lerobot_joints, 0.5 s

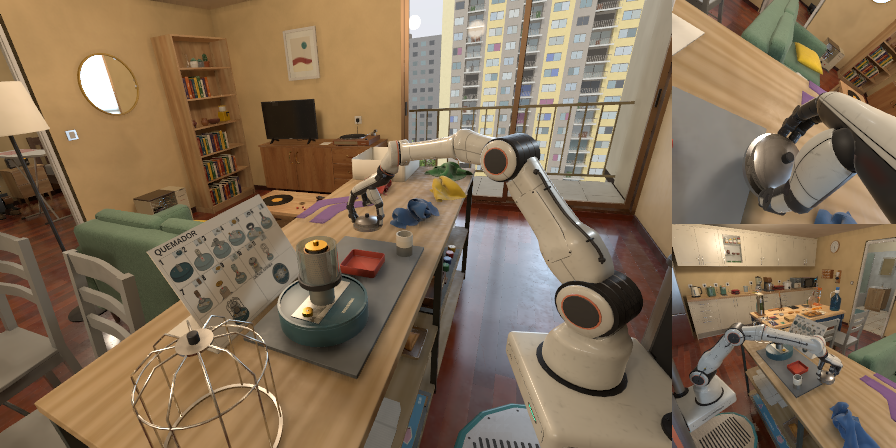R joints 51 36 67 6 54 -48, 597 -538 910, -1 1 -100, 89 -45 -2, 89, tips 22 8 177, 33 117 178, 9 119 178, -15 60 80, -31 59 72. Torso joints 367. Camera 455 656 1426, 20 -89 -40, -98 -18 -8
{"j1.pos": 50.7, "j2.pos": 35.5, "j3.pos": 66.7, "j4.pos": 5.7, "j5.pos": 53.7, "j6.pos": -48.1, "grip.pos": 65, "thumb_x.pos": 21.5, "thumb_y.pos": 7.8, "thumb_z.pos": 177.0, "index_x.pos": 33.4, "index_y.pos": 117.1, "index_z.pos": 178.0, "middle_x.pos": 8.7, "middle_y.pos": 119.5, "middle_z.pos": 178.3, "ring_x.pos": -14.7, "ring_y.pos": 60.0, "ring_z.pos": 79.9, "little_x.pos": -31.3, "little_y.pos": 59.5, "little_z.pos": 72.4, "t1.pos": 367.2}

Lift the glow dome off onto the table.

{"j1.pos": 53.1, "j2.pos": 43.1, "j3.pos": 62.5, "j4.pos": 5.8, "j5.pos": 47.7, "j6.pos": -43.2, "grip.pos": 55, "thumb_x.pos": 22.5, "thumb_y.pos": 22.5, "thumb_z.pos": 177.0, "index_x.pos": 33.5, "index_y.pos": 109.9, "index_z.pos": 178.3, "middle_x.pos": 8.6, "middle_y.pos": 110.8, "middle_z.pos": 177.1, "ring_x.pos": -15.0, "ring_y.pos": 60.4, "ring_z.pos": 79.8, "little_x.pos": -30.5, "little_y.pos": 59.1, "little_z.pos": 72.4, "t1.pos": 367.3}
